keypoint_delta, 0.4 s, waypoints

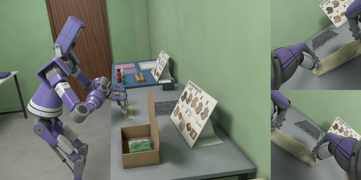R -144 703 1643, 22 98 2, 97 -22 10, 0, tips 17 40 125, 23 52 126, 8 48 126, -13 47 121. L -156 703 1815, 22 98 2, -97 22 -10, 0, tips 16 -41 125, 23 -52 126, 8 -48 126, -13 -47 122. Base. Camera 779, -3 33 95, 100 9 0

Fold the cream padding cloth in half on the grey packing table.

R473524497505500501504500501t502534483i497481490m497489494r500500500 L474524497504499501504498501t502468483i497518491m497510494r500500500 B500500500
